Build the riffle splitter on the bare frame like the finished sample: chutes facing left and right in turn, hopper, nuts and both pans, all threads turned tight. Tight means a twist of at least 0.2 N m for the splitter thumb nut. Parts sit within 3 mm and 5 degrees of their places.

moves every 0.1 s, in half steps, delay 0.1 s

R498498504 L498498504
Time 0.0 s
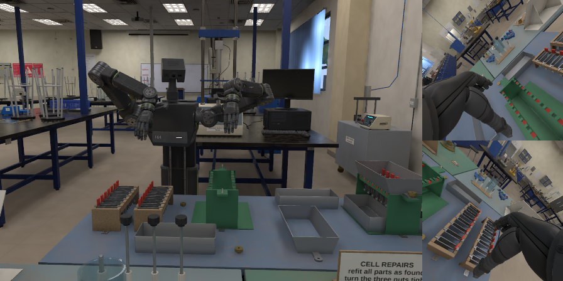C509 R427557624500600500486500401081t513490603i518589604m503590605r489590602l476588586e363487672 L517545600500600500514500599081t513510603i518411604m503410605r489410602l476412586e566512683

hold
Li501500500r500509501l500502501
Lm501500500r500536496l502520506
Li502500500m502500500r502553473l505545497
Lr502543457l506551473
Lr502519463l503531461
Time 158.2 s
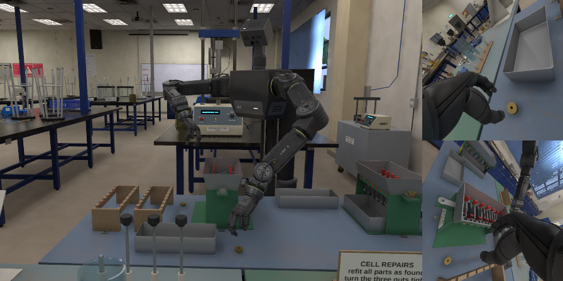C509 R477566624488598485576499435039t513513604i520565605m506565605r492534556l482533550e446506714 L523618511500600500574500568039t512486604i520435605m505435605r492466555l482467550e591526554

R484606491500520500500 L499532511
R481632490500526500500 L498520508
R477644488499530502500e513570471 L499510506
R477652488499530502500e518576467
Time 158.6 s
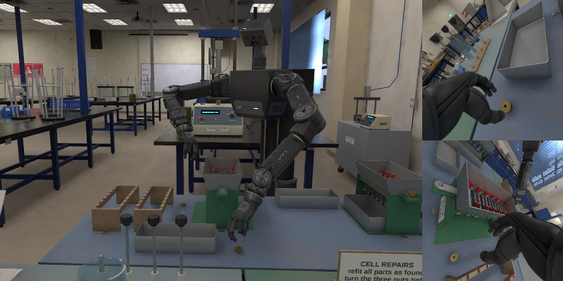C509 R474584622486598487567500426039t513513604i520565605m506565605r492534556l482533550e447514712 L522623512500600500574500568039t512486604i520435605m505435605r492466555l482467550e589529555

R477652488499530502500e525582466
R480648487499530502500e531586467
R480638487499528502500
R484610491499522502500
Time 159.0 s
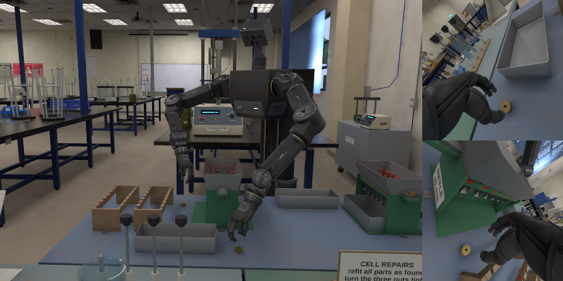C509 R470610619484598490553500415039t513513604i520565605m506565605r492534556l482533550e450527706 L522623512500600500574500568039t512486604i520435605m505435605r492466555l482467550e589530555

R489578494499516502500
R494544499
hold
R499504502
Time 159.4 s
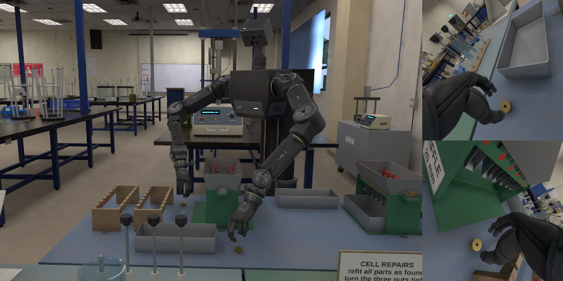C509 R468623618483598491546500411039t513513604i520565605m506565605r492534556l482533550e455537703 L522623512500600500574500568039t512486604i520435605m505435605r492466555l482467550e589530555

hold
hold
R501520503t500503500i500499500m500499500 L501518503500502500500t500499500i500501500m500501500
R501540503498502499500t500508499i499497500m499497499r500500498l500500499 L501538503
R501554503t500502500i500499500m500499500r500500499l500499500 L501554503
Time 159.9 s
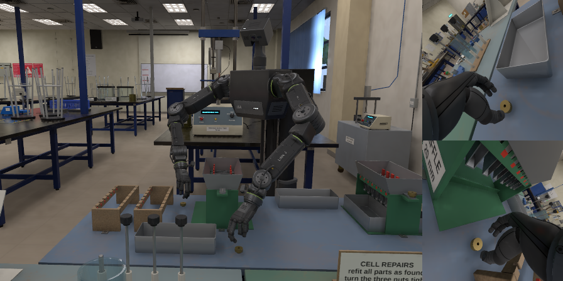C509 R468625618483598491545500411037t513515604i520564605m506565605r492534556l482533550e456538702 L522624512500600500574500567038t512486604i520435605m505435605r492466555l482467550e588530555

R499552502t500505500i500497500m500497500r500500499l500500499 L501556503t500497500i500502500m500502500
R499538502499500502500t500502501i500497501m500496501r500500501l500500501 L501540503t500495500i500505500m500505500
R501522503i500496500m500496500 L503522504
Rt500503500i500496500m500495500 Lt500496500i500505500m500505500
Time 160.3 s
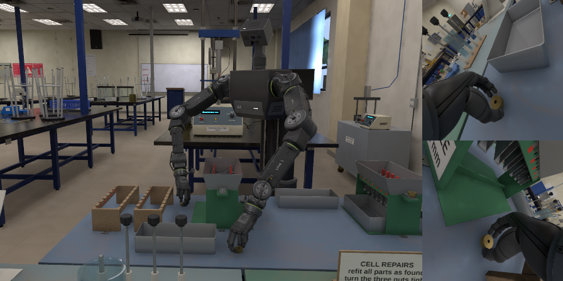C509 R467633618483598491545499411029t513520604i520561605m505561605r492534555l482533550e458541698 L522633512500600500574500567031t512482604i520439605m505439605r492466555l482467550e582536558

Rt500504500i500495500m500495500 Lt500497500i500505500m500505500
Rt500504500i500496500m500495500 Lt500497500i500505500m500505500
Rt500499500i500501500m500495500 Lt500496500i500505500m500505500
Ri500501500m500497500 Lt500501500i500505500m500501500
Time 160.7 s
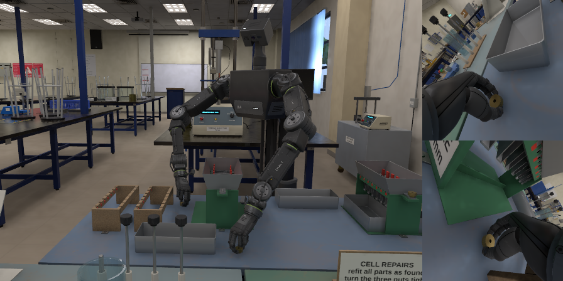C509 R467634618482598491545500411022t513521605i520557605m505556605r492534555l482533550e459542698 L523634512500600500574500567022t512479604i520444605m505444605r492466555l482467550e582537559

Rt501508498i499496499m500498499r500500499l500500499 Lt500499500i500501500m500501500
R504498502t501515496i499492498m500496498r500500497l500500498 Lt501491498i499502499m500503498r500500499
R504494502t500510498i500495499m500498499 L501494503t502484496i499505498m500507497r500500497l500500498
R504478502t500509498i500494499m500497499l501500498 L501478503t501486497m500506498l501500498
